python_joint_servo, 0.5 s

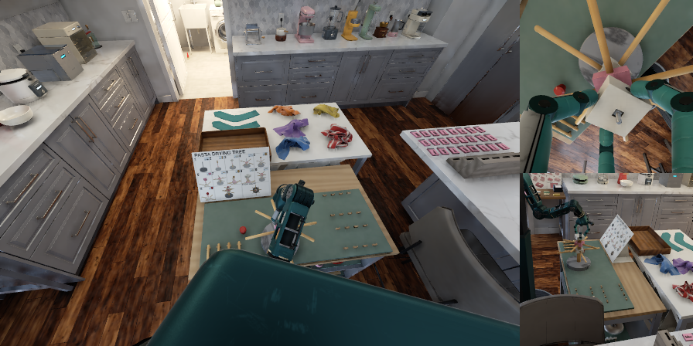R joints 99 21 97 25 -86 145, 50 -458 273, 0 0 -100, -52 86 0, 52, tips 0 -20 152, 35 20 152, -36 21 152. Torso joints 814. Base. Head -75 50. Camera 50 -75 975, 16 -62 -77, -97 -25 0
arm.servo_j([1.736, 0.369, 1.690, 0.431, -1.503, 2.526])
arm.gripper.move(0.052)
arm.move_thumb(0.000, -0.020, 0.152)
arm.move_index(0.035, 0.020, 0.152)
arm.move_middle(-0.036, 0.021, 0.152)
torso.move(0.814)
base.move(0.000, 0.000, 0.000)
head.move(-1.314, 0.872)

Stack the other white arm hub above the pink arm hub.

arm.servo_j([1.728, 0.404, 1.763, 0.448, -1.612, 2.525])
arm.gripper.move(0.074)
arm.move_thumb(0.000, -0.039, 0.152)
arm.move_index(0.045, 0.026, 0.152)
arm.move_middle(-0.047, 0.027, 0.152)
